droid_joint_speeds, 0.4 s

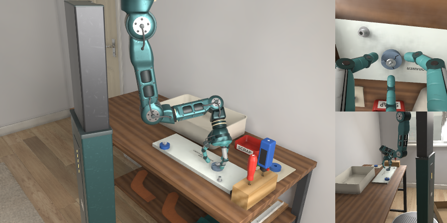R joints 15 2 100 -40 -94 -101, 395 -149 835, 0 0 -100, 16 99 0, 61, tips 0 -39 153, 34 20 153, -33 19 152. Torso joints 759. Base. Camera -271 -1046 1548, 39 83 -41, 90 -43 1

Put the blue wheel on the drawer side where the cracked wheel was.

[0.06, 0.29, 0.37, 0.11, -0.13, -0.88, 0.58, 0.000, -0.002, 0.000, 0.000, 0.000, 0.000, 0.000, 0.000, 0.000, 0.000, 0.000, 0.000, 0.000]
